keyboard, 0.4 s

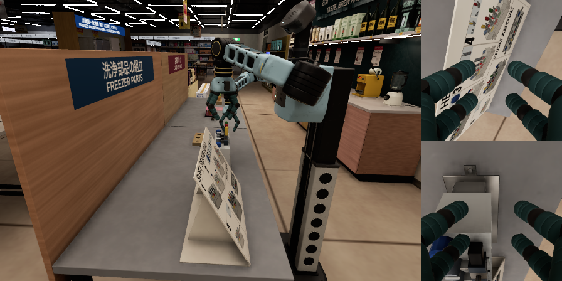R 110 399 1288, -1 96 -29, 100 0 -5, 41, tips 19 -29 131, 19 28 131, -19 28 131, -19 -31 131. L 44 204 830, 0 100 0, 97 0 25, 29, tips 18 22 131, 19 -23 131, -19 -22 131, -19 22 131. Base. Camera 1375, 1 34 94, 100 -2 0

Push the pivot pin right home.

R> d2 r48 w34 z4 ring 0 5 0 L> w1
